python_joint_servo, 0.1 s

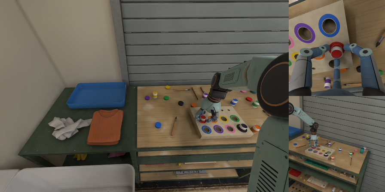R joints 18 21 99 5 50 -65, 456 -149 66, 0 0 -100, 72 70 0, 43, tips 0 -29 146, 26 14 147, -26 15 147. Torso joints 167. Base. Camera 63 206 622, 73 -3 -69, -5 -100 0
arm.servo_j([0.311, 0.364, 1.726, 0.079, 0.868, -1.127])
arm.gripper.move(0.043)
arm.move_thumb(0.000, -0.029, 0.146)
arm.move_index(0.026, 0.014, 0.147)
arm.move_middle(-0.026, 0.015, 0.147)
torso.move(0.167)
base.move(0.000, 0.000, 0.000)

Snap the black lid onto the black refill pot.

arm.servo_j([0.312, 0.348, 1.716, 0.077, 0.894, -1.126])
arm.gripper.move(0.044)
arm.move_thumb(0.000, -0.031, 0.146)
arm.move_index(0.027, 0.015, 0.147)
arm.move_middle(-0.027, 0.016, 0.147)
